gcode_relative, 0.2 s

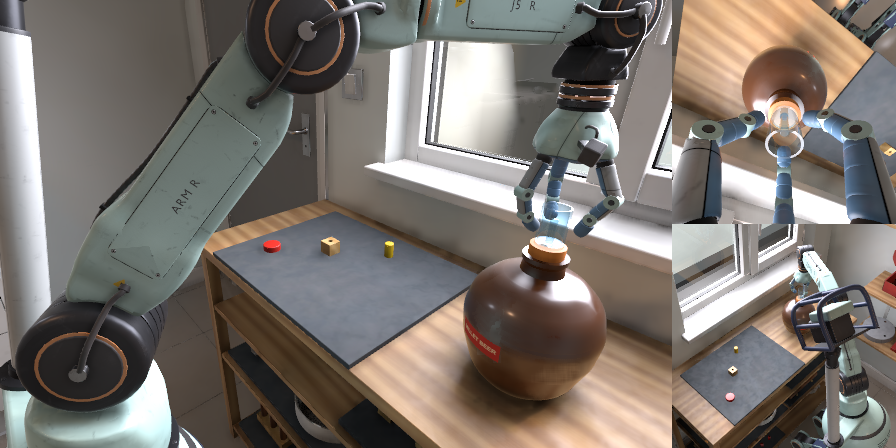R 488 -250 278, 1 0 -100, 0 100 0, 49, tips 0 -33 146, 29 16 146, -28 16 146. Base. Camera -66 -428 497, 59 69 -42, 76 -65 0

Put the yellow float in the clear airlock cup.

G91 G1 X0.0 Y0.0 Z0.0 A0.0 B0.0 C0.0 S53.4
M100 (index) -0.9 -0.1 -0.2
